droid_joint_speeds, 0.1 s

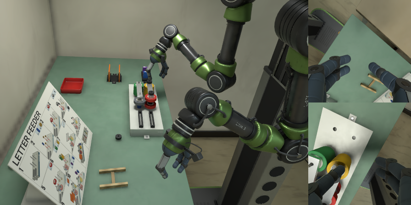R joints 51 -9 125 41 -104 114, 335 -422 139, 0 0 -100, -87 -49 0, 57, tips 0 -37 146, 12 37 147, -12 38 147. L joints -1 -21 141 -21 -86 -151, 358 256 179, 0 0 -100, 83 55 0, 34, tips 0 26 146, 12 -25 146, -12 -25 147. Torso joints 681. Base. Camera 512 774 773, -12 -82 -55, -99 9 9

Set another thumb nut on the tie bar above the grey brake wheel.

[-0.61, -0.17, 0.17, -0.19, 0.34, 0.42, 0.56, 0.000, -0.030, 0.001, 0.000, 0.000, 0.000, 0.000, 0.000, 0.000, -0.01, 0.02, -0.02, -0.01, -0.01, 0.00, 0.73, 0.000, 0.000, 0.000, 0.000, 0.000, 0.000, 0.000, 0.000, 0.000, 0.000, -0.004, 0.002, 0.00]
